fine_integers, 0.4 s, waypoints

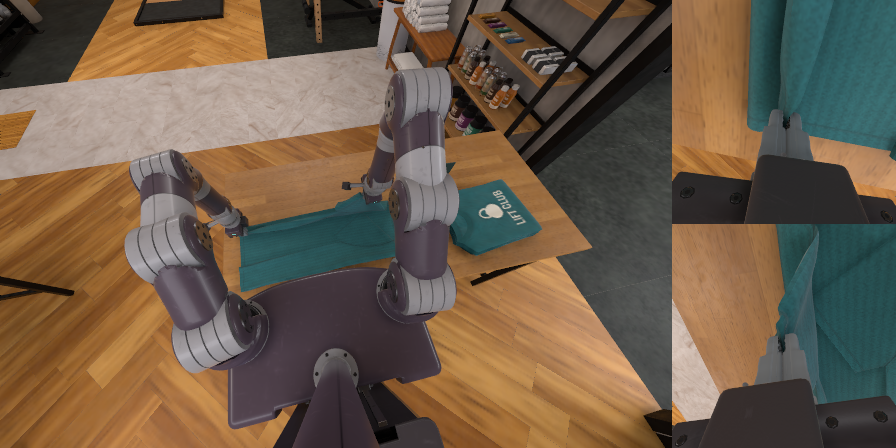R 444 -229 164, 38 -4 -93, -93 1 -38, 5. L 450 273 47, 10 2 -100, -100 1 -10, 5. Base. Camera -12 -13 869, 45 -10 -89, -21 -98 0
44428,-22890,16373,-20103,20421,-4404,489,44970,27310,4671,-21509,21768,-875,472,0,0,0

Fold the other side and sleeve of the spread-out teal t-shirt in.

45448,-22898,15888,-20187,20501,-4276,661,45931,27306,4208,-21557,21838,-741,656,296,8,1
